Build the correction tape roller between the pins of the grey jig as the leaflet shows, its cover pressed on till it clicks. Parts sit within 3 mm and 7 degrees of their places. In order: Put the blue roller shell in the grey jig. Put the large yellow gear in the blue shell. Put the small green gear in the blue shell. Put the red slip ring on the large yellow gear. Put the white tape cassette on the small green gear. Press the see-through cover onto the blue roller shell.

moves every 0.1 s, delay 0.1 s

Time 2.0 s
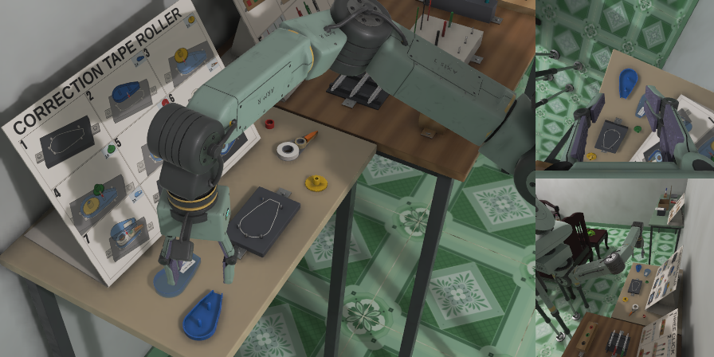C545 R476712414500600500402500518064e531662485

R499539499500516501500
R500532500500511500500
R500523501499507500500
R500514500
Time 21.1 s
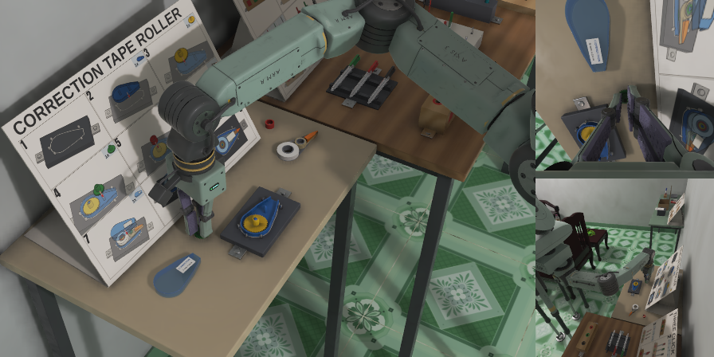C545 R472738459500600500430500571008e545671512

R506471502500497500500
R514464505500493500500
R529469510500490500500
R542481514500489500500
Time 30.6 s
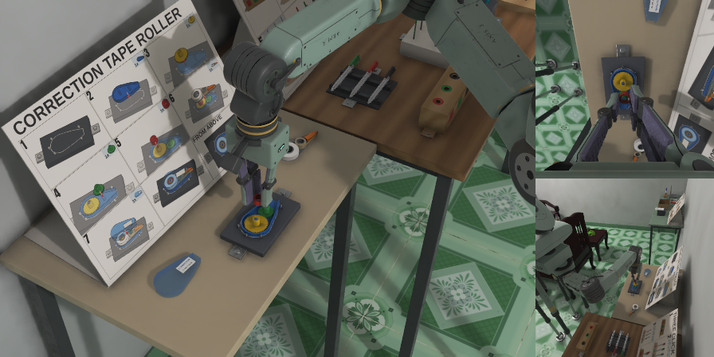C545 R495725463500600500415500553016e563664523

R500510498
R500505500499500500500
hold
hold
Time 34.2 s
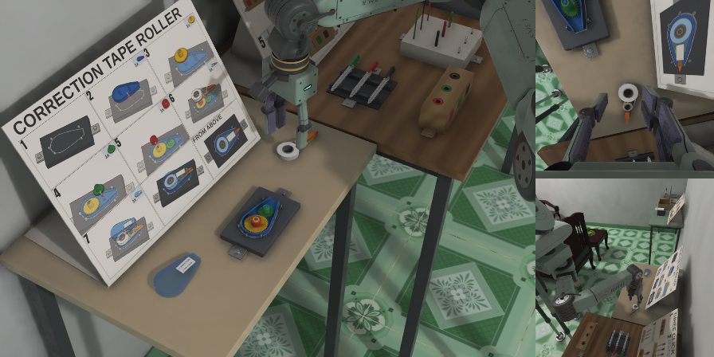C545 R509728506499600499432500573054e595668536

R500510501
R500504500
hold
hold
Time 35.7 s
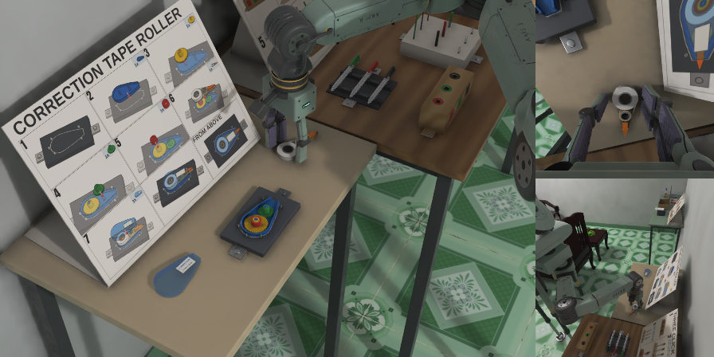C545 R509738508500600500433500574054e594672537

R500500500500500500483
hold
hold
hold
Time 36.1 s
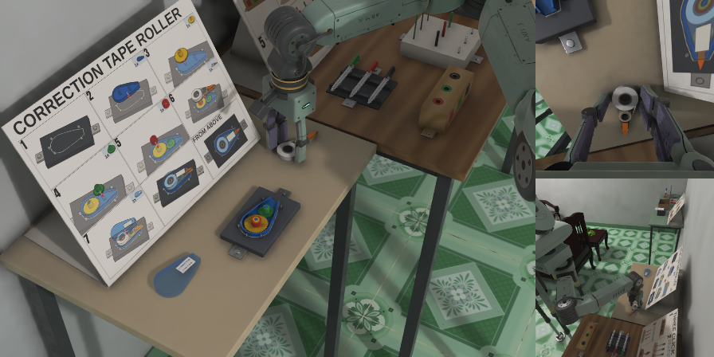C545 R509738508500600500433500574046e594672537

hold
hold
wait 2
R500493500
R500484499
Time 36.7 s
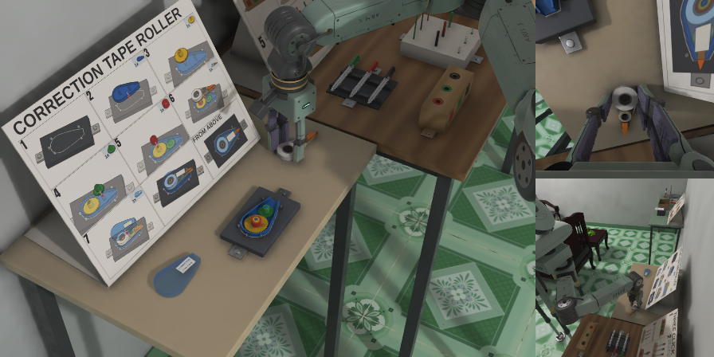C545 R509738508500600500433500574040e594672537

R499472494500497500500
R496465486500495500500
R491470472500493500500
R487480459500492500500
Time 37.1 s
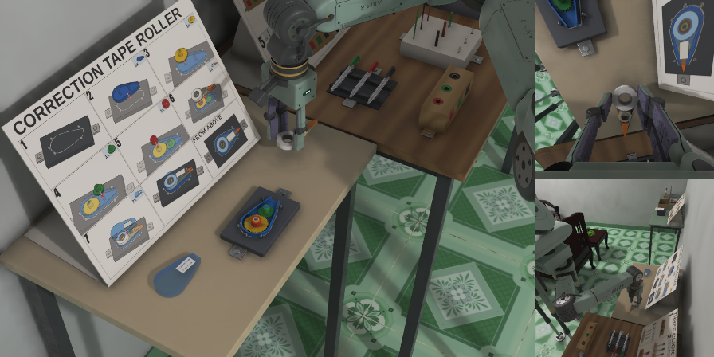C545 R508728505500600500430500572040e593667536

R486491452500492500500
R486497450499492500500
R485500450499492500500
R485501449499492500500
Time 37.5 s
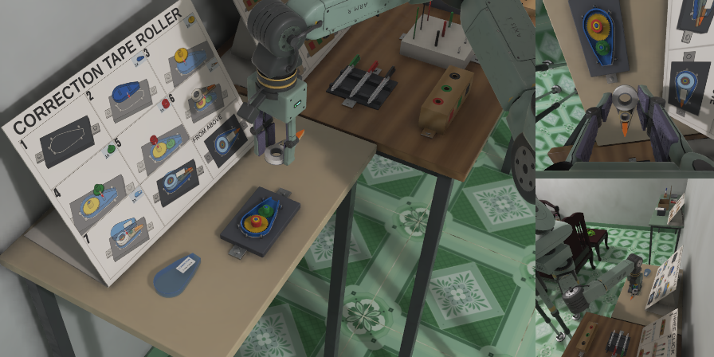C545 R502722484500600500421500562040e577663530

R486504451500492500500
R487507456500493501500
R490513468499495501500
R494517480499496500500
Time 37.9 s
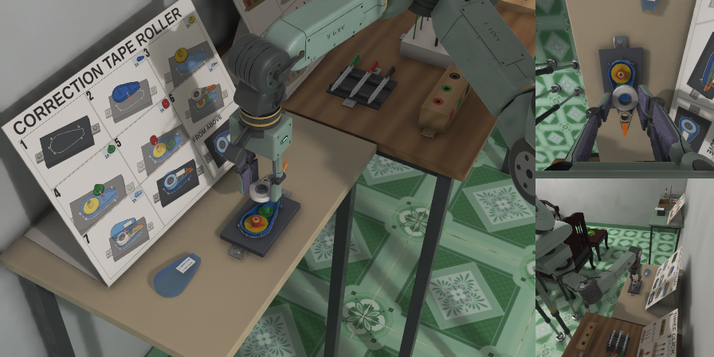C545 R496724466500600501416500554040e565663524

R498515492
R499509497
R500504500
hold
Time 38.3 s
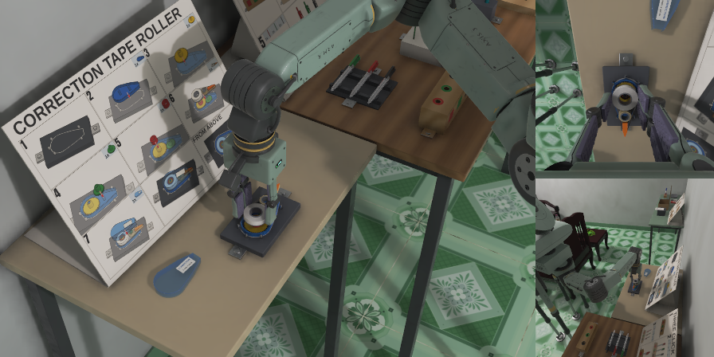C545 R495730461500600500414500551040e561666522

hold
hold
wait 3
R500503500
R500506500
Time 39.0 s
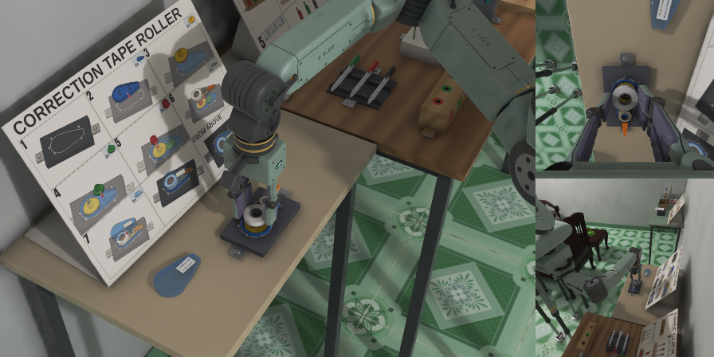C545 R495730461500600500414500551040e561666522

R500508500
R500508500
R500507500
R500505500
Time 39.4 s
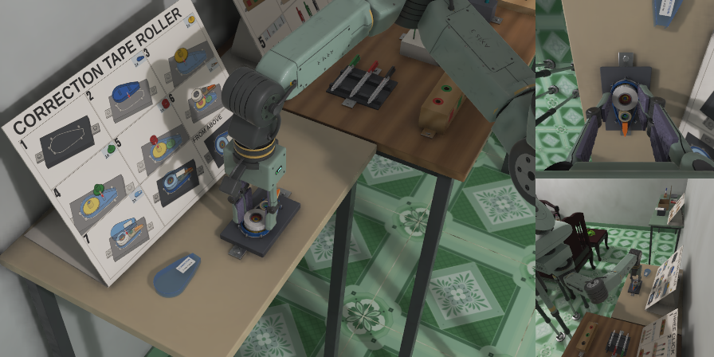C545 R495733461500600500414500551040e560667523

hold
hold
R500501500500501500510
R500501500500501500509
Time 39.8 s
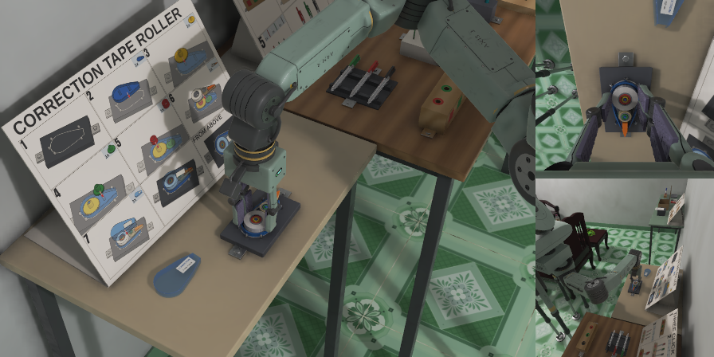C545 R495734461500600500414500551041e560667523

R500501500500500500500
hold
R500500500
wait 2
R500493500
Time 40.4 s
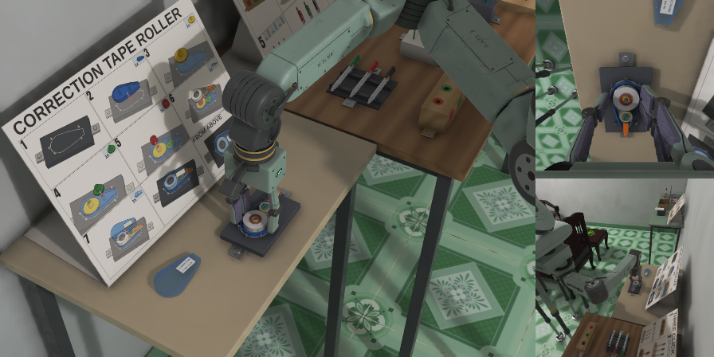C545 R495734461500600500414500551049e560667523

R498485498500500500515
R489476491500501500500
R479474482500503500500
R469481473500504500500
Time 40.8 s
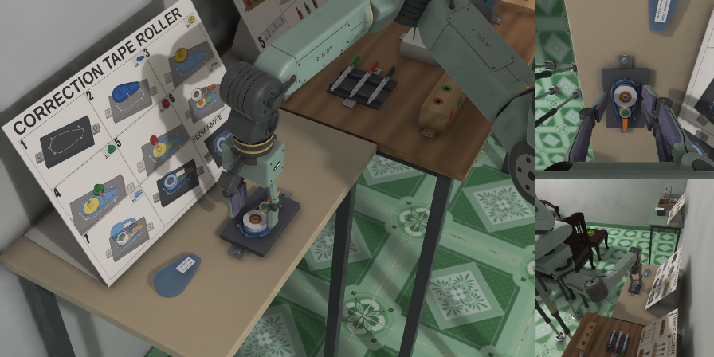C545 R492727459500600500415500552061e557664519

R462490466500504500500
R459498463500504500500
R458501463500504501500
R460506466500504501500
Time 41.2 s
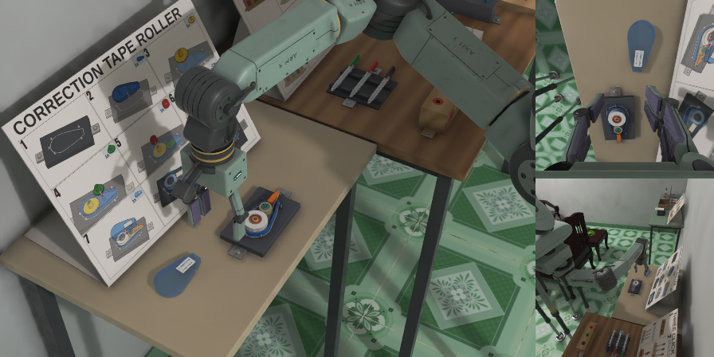C545 R478723446501600500418501557064e544664507

R463511468500504501500
R474519477500503501500
R486523488500502501500
R495519497
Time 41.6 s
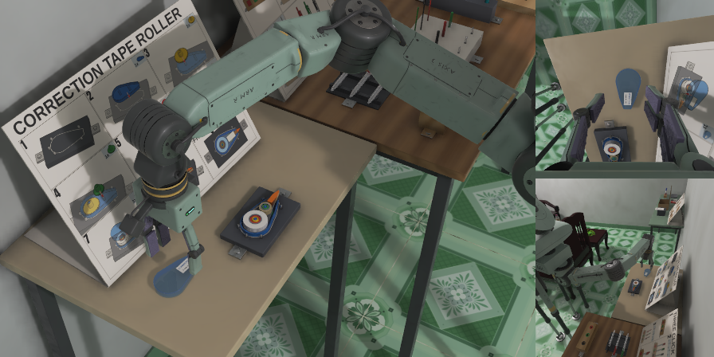C545 R463727434501600500421501561064e532668492

R498513499
hold
R500502500
hold
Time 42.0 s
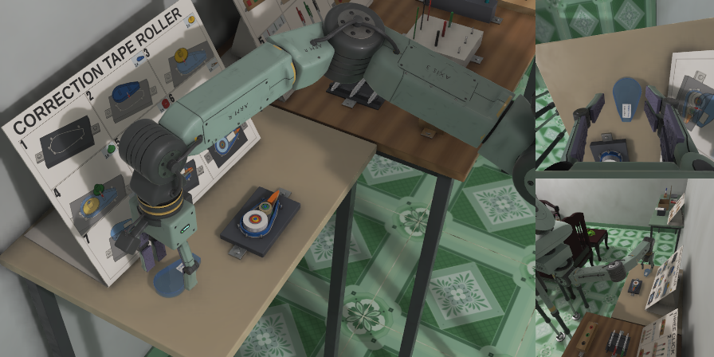C545 R462733433500600500421500562064e531671492

hold
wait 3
R499506502
R498512503500501500500
R499514503
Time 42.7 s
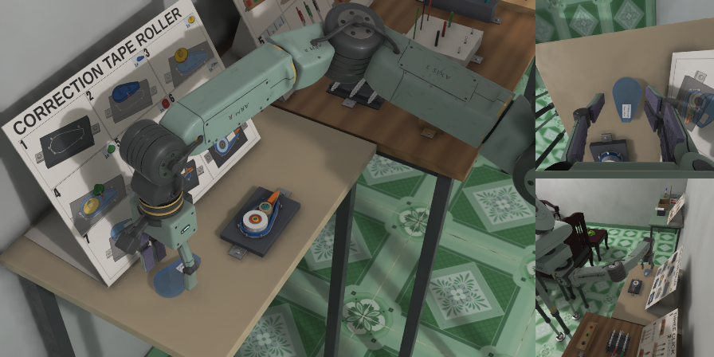C545 R462734433500600500421500562064e531671492

R500511501
R500506500
hold
hold
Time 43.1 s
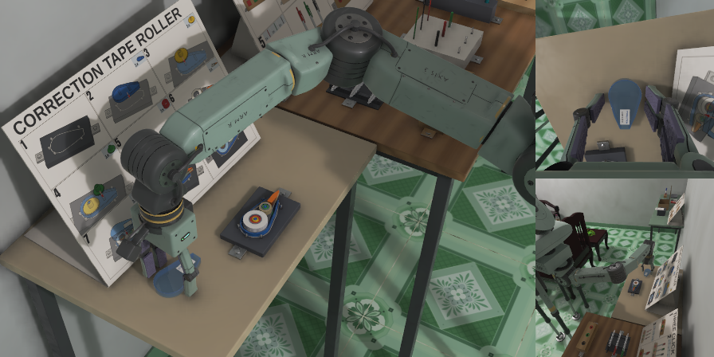C545 R462739434500600500422500562064e530673492

R500499500500500500476
hold
hold
hold
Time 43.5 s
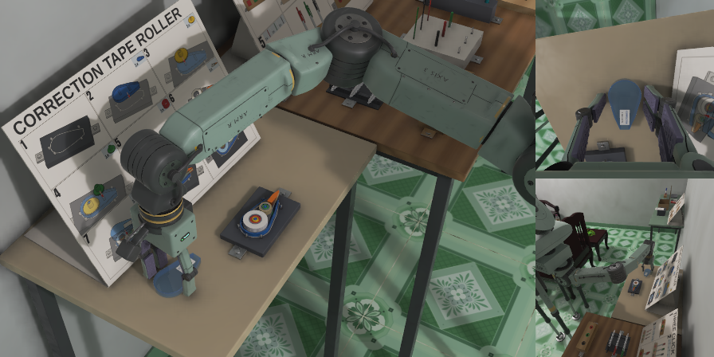C545 R462738434500600500422500562053e530673492

hold
hold
hold
hold
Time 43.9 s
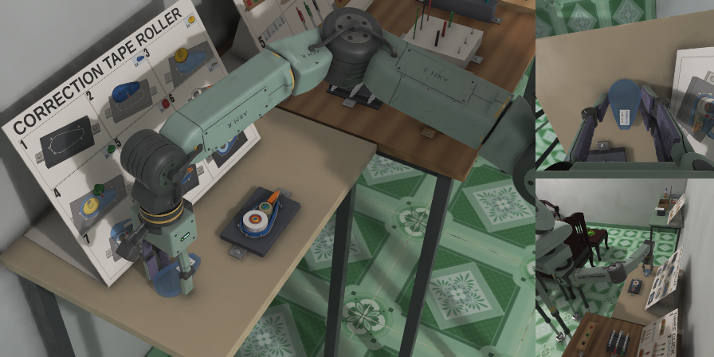C545 R462738434500600500422500562049e530673492

hold
hold
R500492500
R501483501
R507470506500498500500
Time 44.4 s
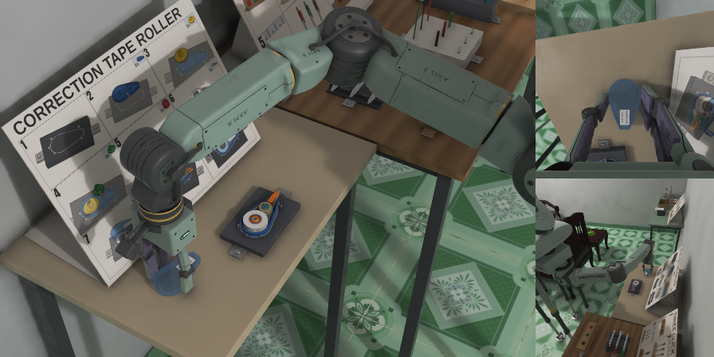C545 R462736434500600500422500562049e530673492

R514464513500497500500
R526469523500496500500
R536483532500496499500
R542494537500496499500
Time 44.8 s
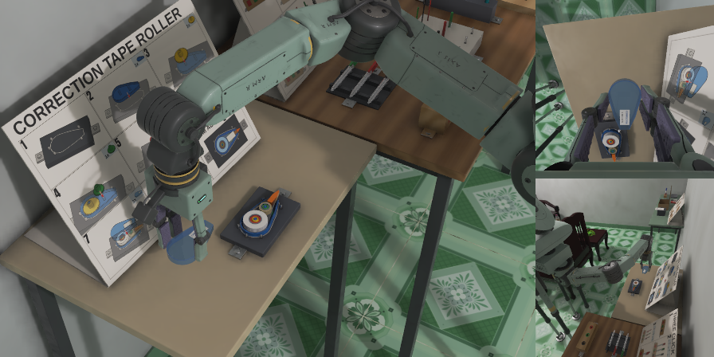C545 R472723443499600500419499558049e540664502

R544499538500496499500e536504543
R543503537500496499500e535514542
R540507535500496499500e535515537
R531513527500496499500
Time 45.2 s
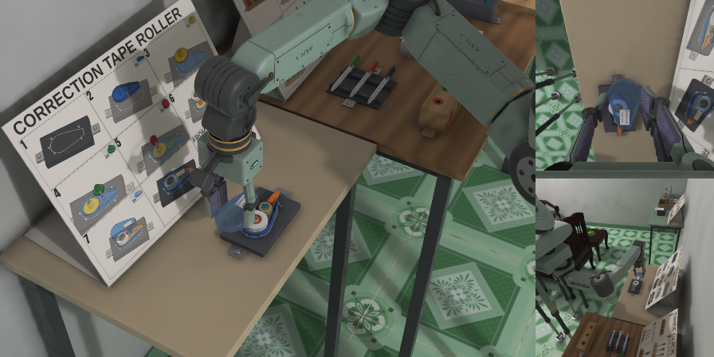C545 R490724458499600500415499553049e556667520

R520517517
R509517508
R503512502
R500506500
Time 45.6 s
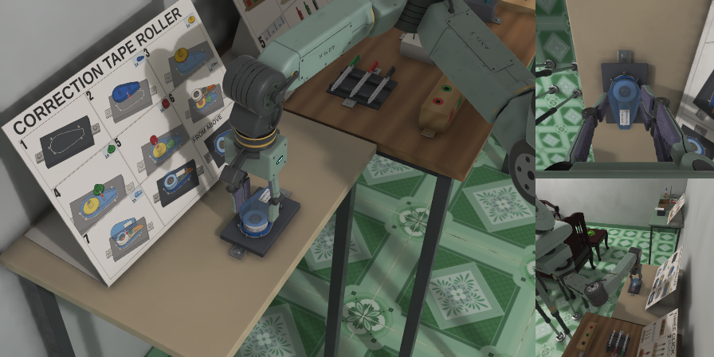C545 R495730462500600500414500552049e561670524

hold
hold
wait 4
R500503500
R500506500
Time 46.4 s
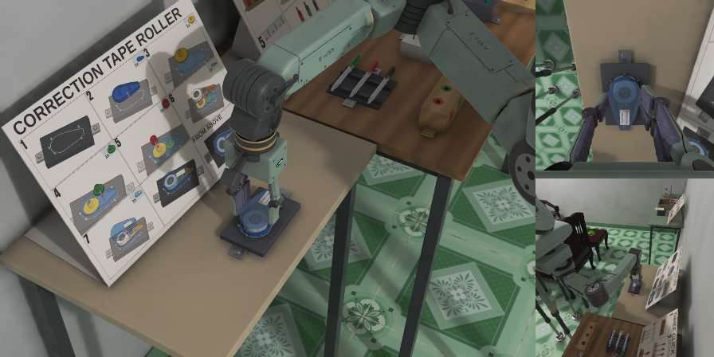C545 R495731462500600500414500552049e561671524

R500507500
R500506500
R500504500
hold
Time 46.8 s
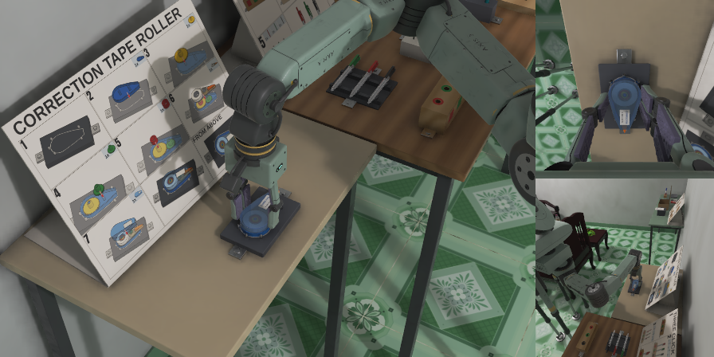C545 R495733462500600500414500552049e561672525

hold
R500503500
R500505500500499500500
R500508500
R500510500
R500512500
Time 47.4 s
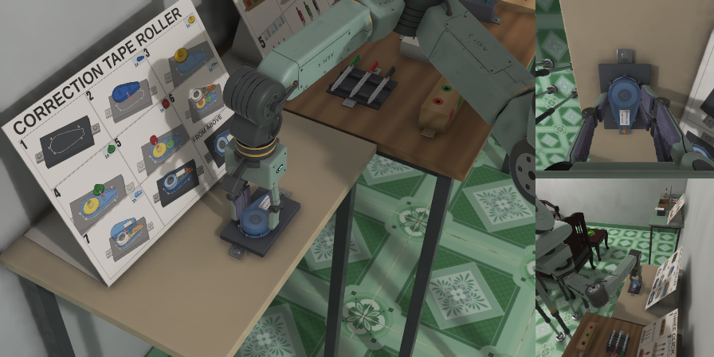C545 R495734462500600500414500551049e560672524

R500513500
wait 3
R500508500
R500504500
R500500500
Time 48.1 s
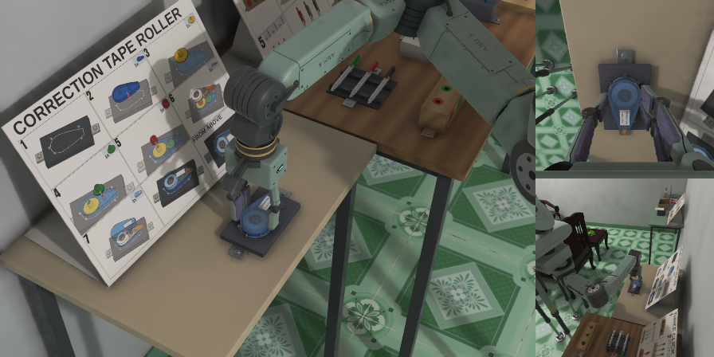C545 R495734462500600500414500551049e560672525

R500497500
R500497500
hold
hold
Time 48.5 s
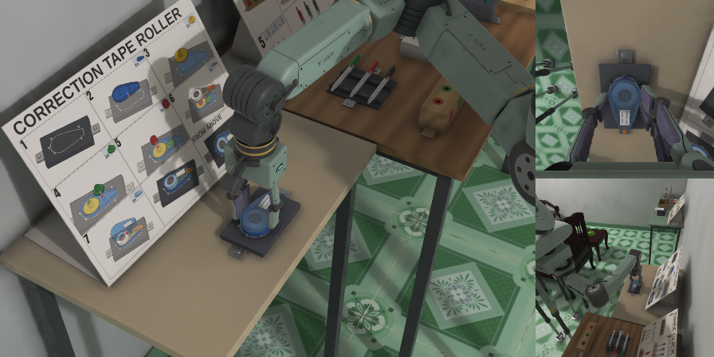C545 R495733462500600500414500551049e560672524

hold
hold
R500501500
R500503500
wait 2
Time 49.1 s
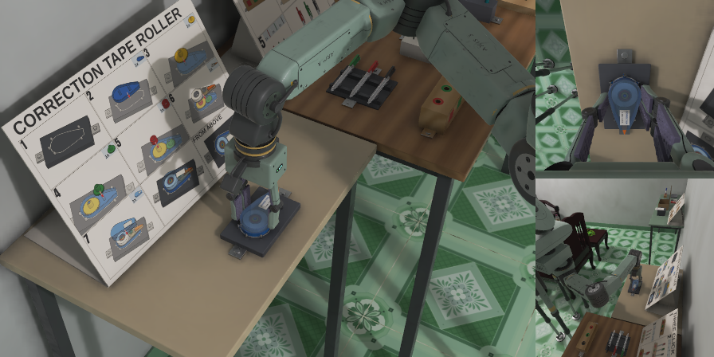C545 R495733462500600500414500551049e560672525

hold
R500501500500500500513
hold
hold
hold
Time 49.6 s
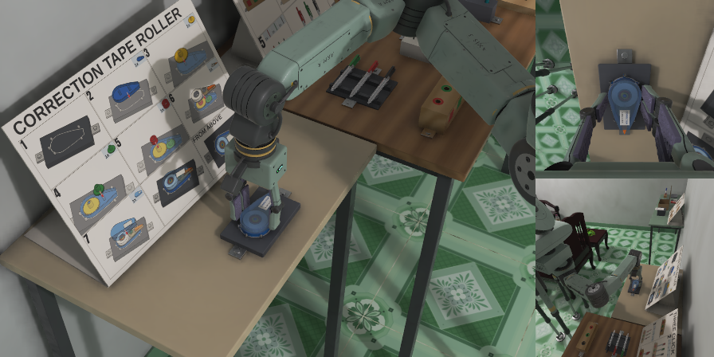C545 R495734462500600500414500551060e560672525

hold
hold
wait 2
R500492501
R501482500500500500518
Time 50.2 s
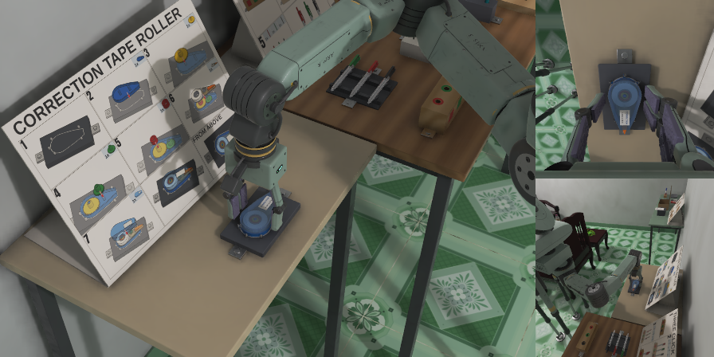C545 R495733462500600500414500551062e560672525

R505468497
R511459494
R520456489
R528459484
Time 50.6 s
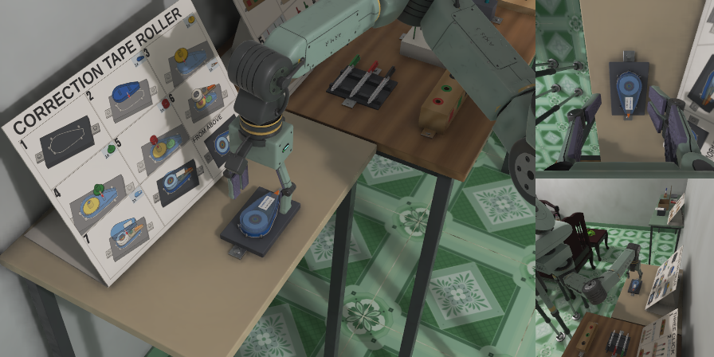C545 R498719461500600500414500551078e562666524

R527470484
R523479487
R516488491
R510493495
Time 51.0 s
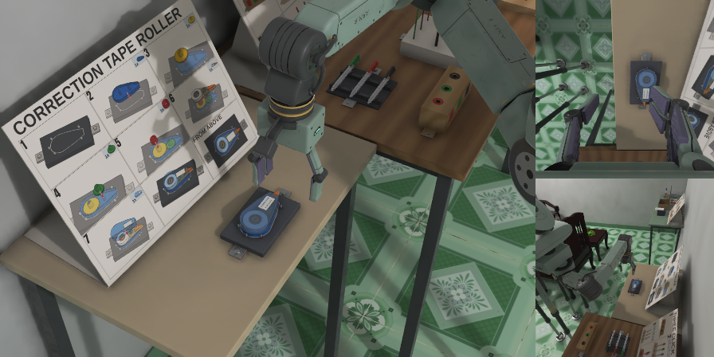C545 R509707454499600500414499551080e567659523

R504497498
hold
hold
hold
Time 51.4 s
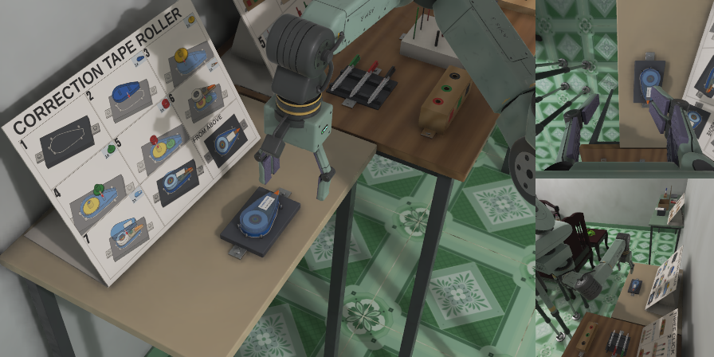C545 R510706454500600500414500551080e567657522

hold
hold
R500500500
hold
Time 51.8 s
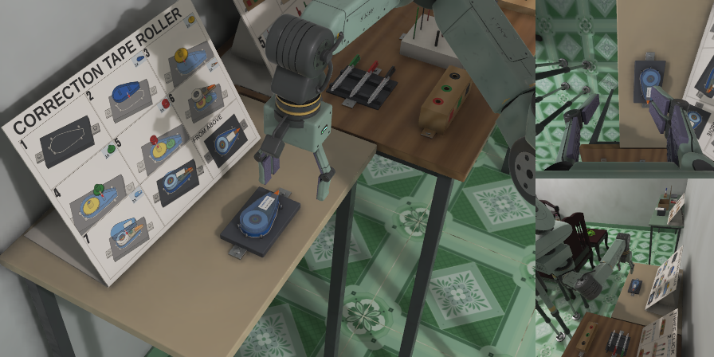C545 R510706454500600500414500551080e567658522

hold
hold
hold
hold
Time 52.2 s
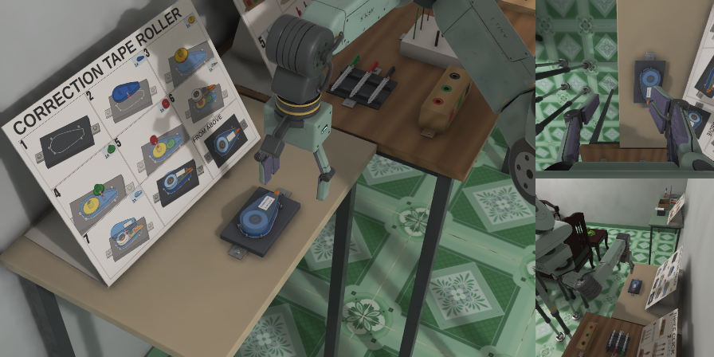C545 R510706454500600500414500551080e567658522

done
